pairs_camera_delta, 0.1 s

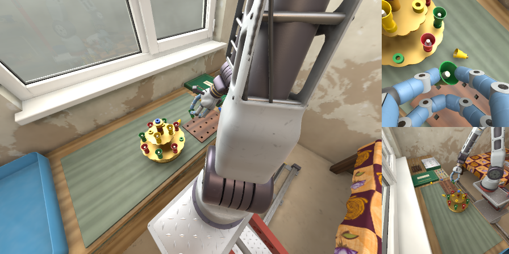R 23 -75 628, -49 42 76, 3 -87 49, 16, tips 19 -12 145, 18 20 148, -18 4 142, -18 -5 142. Base. Head -43 49. Camera 617, 0 -65 -76

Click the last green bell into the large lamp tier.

position x=-25 y=+30 z=-15 rotation rx=+2.0 ry=-18.4 rz=-8.6 grip=-15 thumb thumb_x=-1 thumb_y=+32 thumb_z=-20 index index_x=+1 index_y=-56 index_z=-52 middle middle_x=+0 middle_y=-38 middle_z=-32 ring ring_x=+0 ring_y=+37 ring_z=-32 | base forward=+0 left=+0 turn_left=+0.0
